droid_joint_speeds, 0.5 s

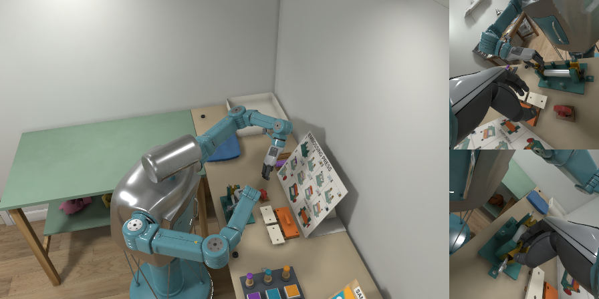R joints 105 -2 -87 89 113 -61 -40, 358 159 95, -1 3 -100, -58 81 3, 16, tips 15 29 124, 24 60 125, 7 60 125. L joints 126 76 -93 103 132 -88 -60, 435 322 193, 0 0 -100, 4 100 0, 41, tips 15 -19 124, 24 -75 125, 6 -75 125. Torso joints 175. Base. Camera 789 -906 1423, -32 69 -65, 92 40 -3

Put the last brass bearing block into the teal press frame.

[-0.04, 0.00, -0.03, 0.00, -0.03, 0.02, -0.01, 0.98, 0.000, 0.000, 0.000, 0.000, 0.000, 0.000, 0.000, 0.000, 0.000, 0.00, 0.00, 0.00, 0.00, 0.00, 0.00, 0.00, 0.58, 0.000, 0.000, 0.000, 0.000, 0.000, 0.000, 0.000, 0.000, 0.000, 0.000, 0.000, 0.000, 0.000]
